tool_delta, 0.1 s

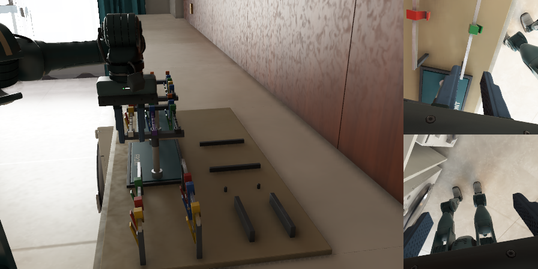R -362 223 325, 0 100 0, -58 0 -82, 110. L -147 299 743, 0 100 1, -99 0 -15, 29. Base. Camera 481, -1 37 93, 100 2 0

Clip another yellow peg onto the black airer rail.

R500500500500500500500 L554498503500500500500 B500500500
